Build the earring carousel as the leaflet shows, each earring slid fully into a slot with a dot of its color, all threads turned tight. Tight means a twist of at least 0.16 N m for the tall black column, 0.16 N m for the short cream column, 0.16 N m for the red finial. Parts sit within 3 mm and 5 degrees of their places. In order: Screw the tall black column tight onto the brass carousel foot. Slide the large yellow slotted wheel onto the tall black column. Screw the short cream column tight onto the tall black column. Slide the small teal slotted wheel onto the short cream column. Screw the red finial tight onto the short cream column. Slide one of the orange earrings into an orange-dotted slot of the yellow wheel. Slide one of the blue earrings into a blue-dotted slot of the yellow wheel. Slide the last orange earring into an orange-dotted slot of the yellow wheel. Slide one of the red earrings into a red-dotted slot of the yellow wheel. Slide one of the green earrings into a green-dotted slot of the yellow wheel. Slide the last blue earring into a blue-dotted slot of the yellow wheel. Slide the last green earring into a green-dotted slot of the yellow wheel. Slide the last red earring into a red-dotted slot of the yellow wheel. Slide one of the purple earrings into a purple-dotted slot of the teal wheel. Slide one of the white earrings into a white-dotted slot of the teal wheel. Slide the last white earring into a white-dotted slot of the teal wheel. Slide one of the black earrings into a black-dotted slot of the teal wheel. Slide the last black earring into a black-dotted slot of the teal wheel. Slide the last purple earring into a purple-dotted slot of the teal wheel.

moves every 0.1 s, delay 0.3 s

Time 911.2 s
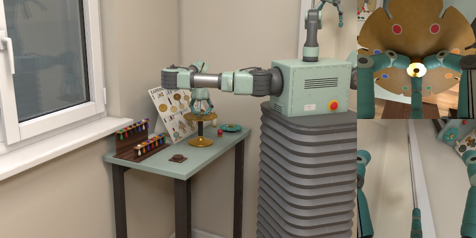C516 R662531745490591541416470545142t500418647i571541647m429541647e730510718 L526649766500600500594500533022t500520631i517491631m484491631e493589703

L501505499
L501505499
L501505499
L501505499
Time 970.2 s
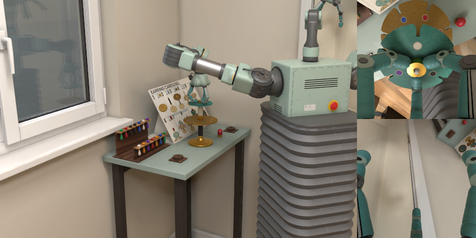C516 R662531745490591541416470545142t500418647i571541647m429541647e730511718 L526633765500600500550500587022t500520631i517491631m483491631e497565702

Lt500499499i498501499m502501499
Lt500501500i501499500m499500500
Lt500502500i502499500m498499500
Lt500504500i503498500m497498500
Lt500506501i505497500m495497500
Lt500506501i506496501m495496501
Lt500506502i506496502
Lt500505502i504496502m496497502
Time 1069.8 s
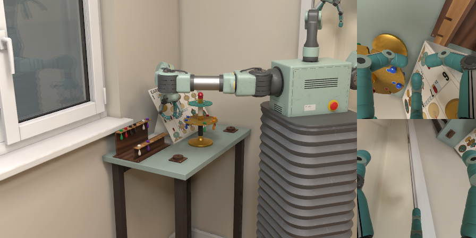C516 R662531745490591541416470545142t500418647i571541647m429541647e730511718 L486647752514599504405515471028t500523633i520489633m481489633e490589679

L426493457498492506500
L426495457498492506500
L428496458498492506500
L437503462498492506500
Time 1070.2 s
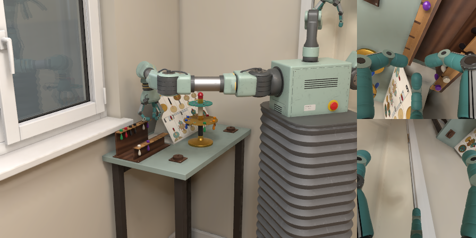C516 R662531745490591541416470545142t500418647i571541647m429541647e730511718 L462645739509600502408509462028t500523633i520489633m481489633e490589675

L449510469498493505500
L466519479
L480523488499498503500
L492521495500499502500
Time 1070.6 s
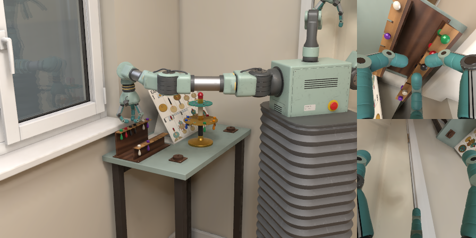C516 R662531745490591541416470545142t500418647i571541647m429541647e731511718 L439645726503600501411503454028t500523633i520489633m481489633e490589679

Re498499501 L498515498e500502503
L501508499
hold
hold
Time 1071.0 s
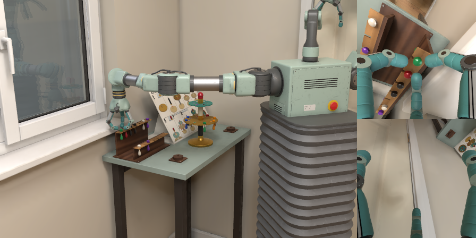C516 R662531745490591541416470545142t500418647i571541647m429541647e731511718 L432652722501600500413501451028t500523633i520489633m481489633e490591682

Lm499499500
hold
hold
Lt500495500i496502500m504502500
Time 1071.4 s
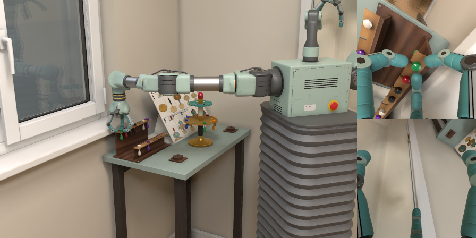C516 R663531745490591541416470545142t500418647i571541647m429541647e731511718 L432654722500600500413500451028t500522632i520489633m481489632e490590682

hold
Li496503500
Lt500497501i496503500m504502501
L502498499t500497501i496503500m503502501
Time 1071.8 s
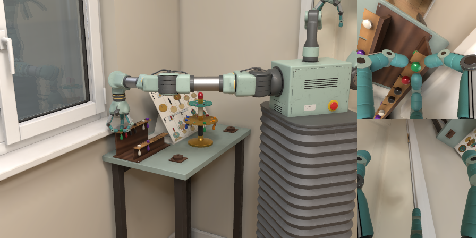C516 R662531745490591541416470545142t500418647i571541647m429541647e730511718 L432654722500600500413500451025t500520632i518489633m482490632e490590682

Li498501500m504502501
L502499499t500496500i500500499m504502500
Lt500496500m504503500
Lt500496500m504503500
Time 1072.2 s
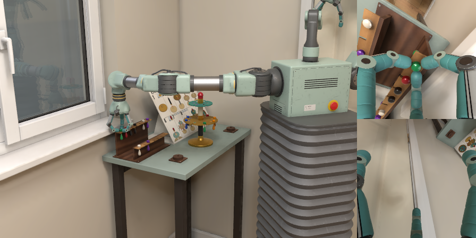C516 R662531745490591541416470545142t500418647i571541647m429541647e730511718 L432654722500600500413500451016t500515632i515492633m486492633e490590682

Lt500500499i496502498m502501498
Lt500498498i492504496m504503496
Lt500496496i489506494m507504494
hold
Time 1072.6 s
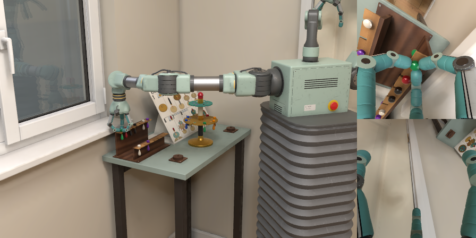C516 R662531745490591541416470545142t500418647i571541647m429541647e730511718 L432654722500600500413500451012t500512633i516491633m490494633e490590682

Lm508503495
Li492505495
hold
hold
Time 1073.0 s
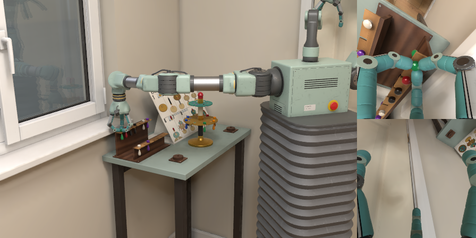C516 R662531745490591541416470545142t500418647i571541647m429541647e730511718 L432654722500600500413500451010t500512631i513492632m490495631e490590682

hold
hold
hold
L502496499
L502492499
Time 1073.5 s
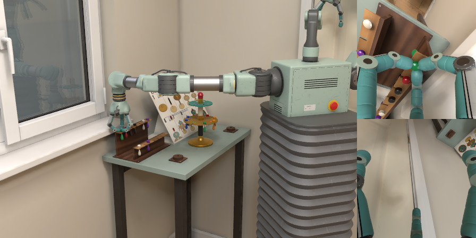C516 R662531745490591541416470545142t500418647i571541647m429541647e731511718 L432654722500600500413500451009t500512631i513493632m490495631e490590682

L505491498
L510492494
L519495491
L528496487500499500500
L541496489501496500500
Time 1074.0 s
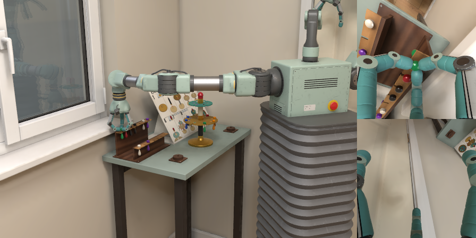C516 R662531745490591541416470545142t500418647i571541647m429541647e731511718 L433652722500600500413500451009t500512631i513493632m490495631e490590680

L554495496502493499500m508502495
L566495506504489498500
L574496515504486497500
L578498521505485496500
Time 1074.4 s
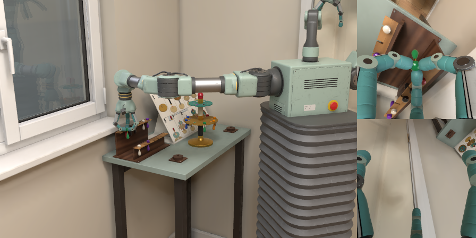C516 R662531744490591541416470545142t500418647i571541647m429541647e731511718 L443652718500600501414500448009t500512631i513493632m490495631e491590666

L579499524505484495500
L579500526505484494500
L579501527504484494500
L579501528504484494500
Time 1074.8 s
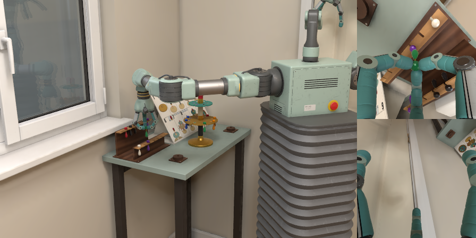C516 R662531745490591541416470545142t500418647i571541647m429541647e731511719 L467651724502600506424505436009t500512631i513493632m490495631e494591656

L578502528504484494500
L574501530504485494500
L568501531504487495500
L555500529503490496500
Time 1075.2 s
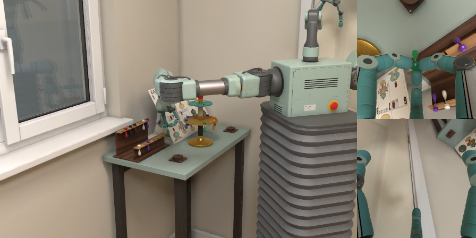C516 R662531745490591541416470545142t500418647i571541647m429541647e730511719 L491652733506599511436512424009t500512631i513493632m490495631e494591657

L540500524
L524499517501497498500
hold
hold
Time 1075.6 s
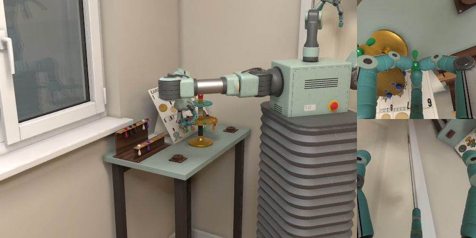C516 R662531745490591541416470545142t500418647i571541647m429541647e730511719 L510653742509598515447517417009t500512631i513493632m490495631e492591665

hold
hold
hold
L503499504i492505495m508501496
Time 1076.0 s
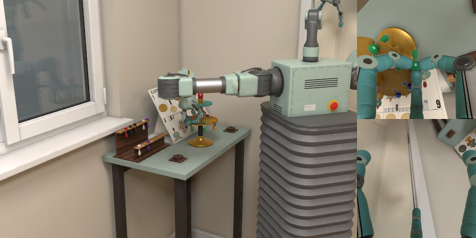C516 R662531745490591541416470545142t500418647i571541647m429541647e730511718 L513653745510598516448518417009t500512631i513493632m490495631e491591667

L505499508
L508500511
L509500512i493504496m506501497
L508500510t500498498i494503496m504501497
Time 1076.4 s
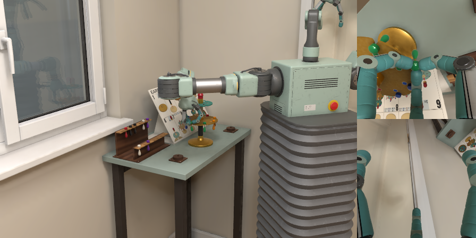C516 R662531745490591541416470545142t500418647i571541647m429541647e730511718 L513653746510598516448518417009t500512631i514493632m491494631e491591669

L507500508
hold
L503499502
hold
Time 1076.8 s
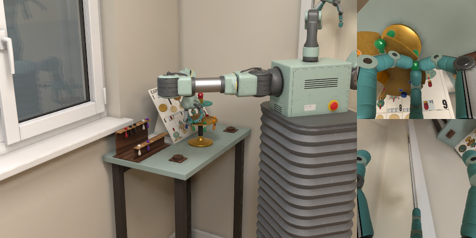C516 R662531745490591541416470545142t500418647i571541647m429541647e730511718 L515653749510598515448518417010t500512631i514493632m491494631e491591673

hold
L501499500
hold
Lt500499499i496501498m502501499
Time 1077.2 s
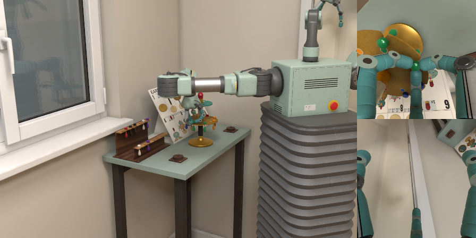C516 R662531745490591541416470545142t500418647i571541647m429541647e730511718 L516653750510598516448518417010t500513631i514493632m491494631e491591674

Lt500500501i499500500m501500500
Lt500502500i501499500m499499500
Lt500503500i502499500m498498500
Lt500504499i503498499m496498499
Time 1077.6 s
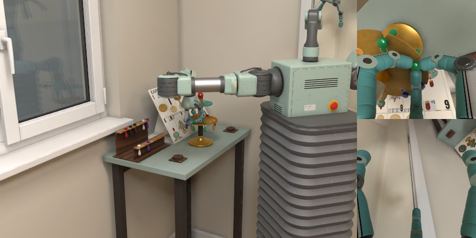C516 R662531745490591541416470545142t500418647i571541647m429541647e730511718 L516653750510598516448518417011t500513631i515493632m490494632e491591674

Lt500507500i506496499m492496500
Lt500506501i503497500m493496501
L501498499
Lt500502501i500499501m497499501
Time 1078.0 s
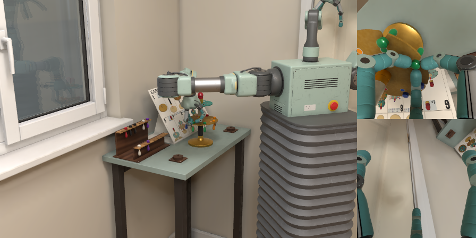C516 R662531745490591541416470545142t500418647i571541647m429541647e730511718 L516653750510598516448518417019t500518631i518491632m487492631e491591674

Lt500501501
L501496498
L500491497
L494487492
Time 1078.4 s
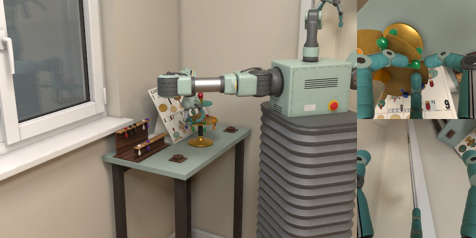C516 R662531745490591541416470545142t500418647i571541647m429541647e730511718 L516653750510598516448518417028t500522632i520489632m481489632e491591674

L484485485500501501500
L468486479499504502500
L450487476498508503500
L435488477497512504500
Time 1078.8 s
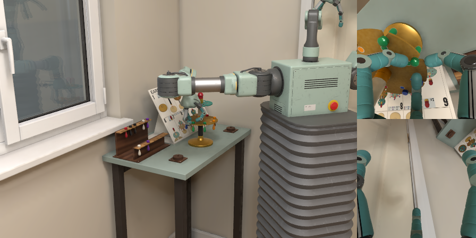C516 R662531745490591541416470545142t500418647i571541647m429541647e730511718 L514651748510598516448518417028t500522633i520489633m481489632e491590671

L425490478496514504500
L420491480496515505500
L418492481496515505500
L417492482496516505500
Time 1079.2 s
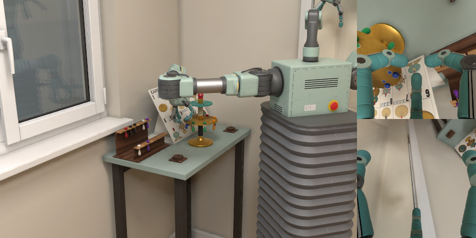C516 R662531744490591541416470545142t500418647i571541647m429541647e730511718 L496647741508599512439515422028t500522633i520489633m481489632e492590664

L417493483496516505500
L418494483496517505500
L419496483495516505500
Re500500501 L425500485495515505500e496495541
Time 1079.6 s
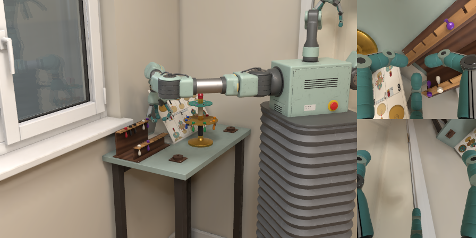C516 R662531745490591541416470545142t500418647i571541647m429541647e730511719 L469645736505600507426509433028t500522633i520489633m481489632e491590666

L436507487496513504500
L453514491497510504500
L471520494
L486522497
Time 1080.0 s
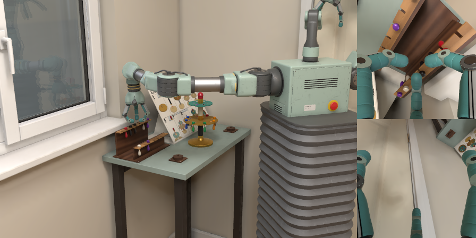C516 R662531745490591541416470545142t500418647i571541647m429541647e731511719 L444646731503600502416503446028t500522633i520489633m481489632e490589677

L495518498
L499511499500501501500
hold
hold
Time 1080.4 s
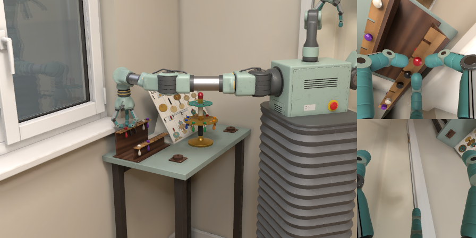C516 R662531745490591541416470545142t500418647i571541647m429541647e731511718 L437652729501600500413501450028t500522633i520489633m481489632e490590684

L502499500
hold
Lt500501500
Lt500496500i496502500m503502500
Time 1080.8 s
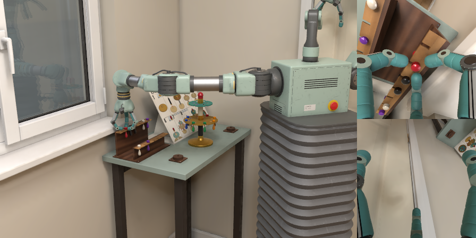C516 R662531745490591541416470545142t500418647i571541647m429541647e731511719 L436654729500600500413500451028t500522632i520489633m481489632e490591684

Lt500495500m504502500
L502499499i496502500
Lt500497501i496502500m504502501
Lt500497501i496502500m504502501
Lt500497501i496503500
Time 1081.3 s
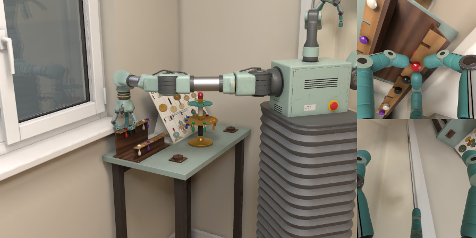C516 R662531745490591541416470545142t500418647i571541647m429541647e731511719 L436654729500600500413500451021t500518632i517490633m484491632e490591684

L502499499t500496500i500500499m504502500
Lt500496500i500500499m505503500
Lt500500499i498501498m501501499
Lt500499498i494503497m503502497
